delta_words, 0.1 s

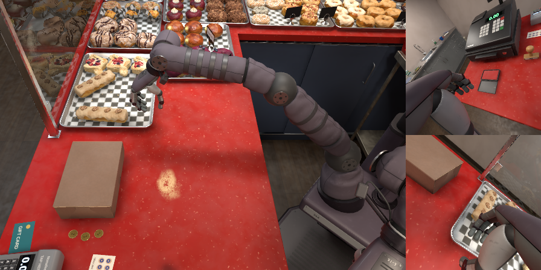R -143 770 811, 21 98 1, -98 21 -4, 41, tips 15 14 140, 21 70 141, 4 70 140, -12 71 136, -27 74 121. L 299 629 180, 0 100 0, 68 0 73, 114, tips 15 24 137, 21 -109 141, 4 -109 140, -13 -110 136, -28 -111 118. Camera 848, 4 75 66, 100 -5 0

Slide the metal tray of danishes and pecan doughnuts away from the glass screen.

R left 7 down 32 near 2 tipaway 0 close 9t500504500i500495500m500495500r500495500l500495500 L tipaway 0
